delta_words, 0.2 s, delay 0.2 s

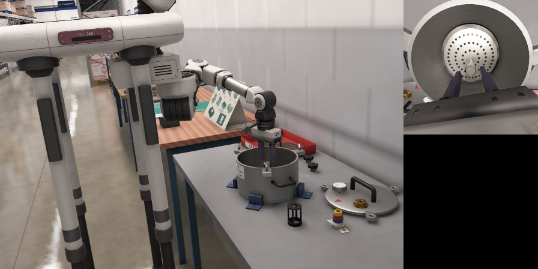R 202 528 1363, 0 100 0, -59 0 81, 42. Base. Camera 660, -3 29 96, 100 9 0

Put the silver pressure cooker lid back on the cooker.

R right 36 up 54 near 17 ccw 8 close 3 B500500500
